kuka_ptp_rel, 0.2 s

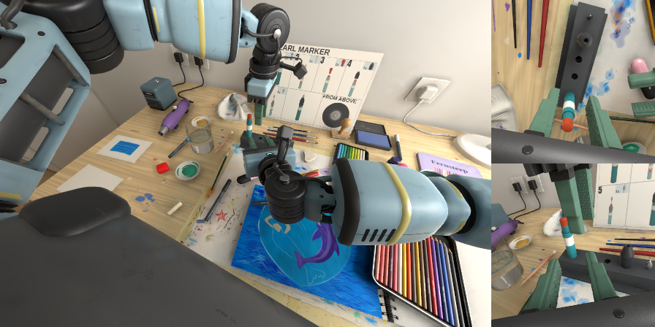R joints 124 7 -106 110 3 -66 -82, 541 147 100, 78 57 -25, 59 -81 2, 32. L joints 149 26 -115 76 -66 81 140, 620 177 119, 1 -1 -100, -99 -11 -1, 34. Torso joints 264. Base. Head 26 51. Camera 225 34 409, 57 28 -77, 44 -90 0

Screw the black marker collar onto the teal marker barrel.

L: PTP_REL {A1 -1.63, A2 -4.76, A3 0.80, A4 -3.13, A5 0.23, A6 -0.43, A7 1.83}
